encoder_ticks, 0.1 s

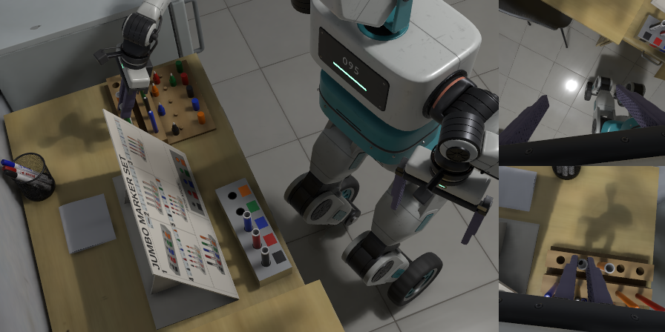R joints 83 76 -85 107 -107 76 -130, 495 -428 96, 33 -10 -94, -29 -96 0, 17. L joints 160 79 -115 128 -51 115 -105, 249 330 306, 0 0 -100, 33 -94 0, 128. Torso joints 279. Base. Camera 820 625 1398, -30 -46 -84, -79 61 -6
2995,2918,1082,3268,828,2907,568,17,3864,2943,743,3506,1469,3358,853,128,279,0,0,2048

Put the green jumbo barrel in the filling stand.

3049,2917,1087,3272,859,2960,559,0,3862,2947,741,3510,1466,3356,853,128,282,0,0,2048
